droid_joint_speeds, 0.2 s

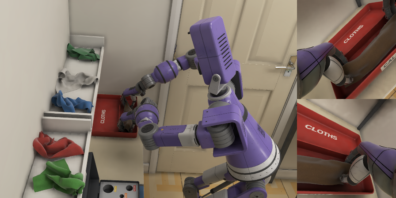R joints 101 66 -99 94 42 -39 64, 558 -359 30, 1 0 -100, 99 -14 1, 26, tips 15 27 124, 21 67 125, 4 67 126, -12 67 122. L joints 93 -5 -93 75 26 -79 87, 514 -159 29, 0 0 -100, -100 3 0, 26, tips 15 -26 125, 21 -67 125, 4 -67 125, -13 -67 122. Torso joints 374. Base. Camera 242 1267 1305, 10 -80 -59, -98 -19 9

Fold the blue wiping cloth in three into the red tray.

[0.05, 0.04, 0.01, 0.06, 0.06, -0.05, -0.05, 0.73, 0.000, 0.000, 0.000, 0.000, 0.000, 0.000, 0.000, 0.000, 0.000, 0.000, 0.000, 0.000, 0.11, 0.01, -0.07, 0.07, 0.12, -0.02, 0.06, 0.73, 0.000, 0.000, 0.000, 0.000, 0.000, 0.000, 0.000, 0.000, 0.000, 0.000, 0.000, 0.000, 0.003, 0.000, 0.000, 0.00]
